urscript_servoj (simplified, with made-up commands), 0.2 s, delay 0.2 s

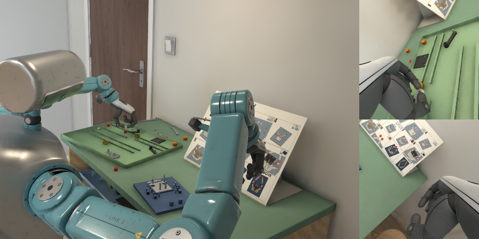R joints 142 83 -84 113 95 -89 23, 490 -392 208, 0 0 -100, 99 15 0, 8, tips 18 30 107, 18 63 108, 6 43 74. L joints -55 128 67 49 129 -61 -45, 695 443 55, 0 0 -100, -83 55 0, 2, tips 18 -34 106, 19 -58 108, 7 -44 68. Torso joints 109. Base. Camera -93 -837 574, 62 72 -30, 77 -64 5
right: servoj([2.4849, 1.4549, -1.4645, 1.9805, 1.6541, -1.5618, 0.4073])
right: rq_move(234)
right: set_thumb([0.018, 0.030, 0.107])
right: set_index([0.018, 0.063, 0.108])
right: set_middle([0.006, 0.043, 0.074])
left: servoj([-0.9564, 2.2319, 1.1775, 0.8616, 2.2538, -1.0581, -0.7920])
left: rq_move(249)
left: set_thumb([0.018, -0.034, 0.106])
left: set_index([0.019, -0.058, 0.108])
left: set_middle([0.007, -0.044, 0.068])
set_torso([0.109])
set_base([0.000, 0.000, 0.0000])

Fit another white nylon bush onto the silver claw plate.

left: servoj([-0.9452, 2.2331, 1.1768, 0.8593, 2.2512, -1.0702, -0.7867])
left: rq_move(254)
left: set_thumb([0.018, -0.036, 0.105])
left: set_index([0.019, -0.054, 0.106])
left: set_middle([0.007, -0.044, 0.065])
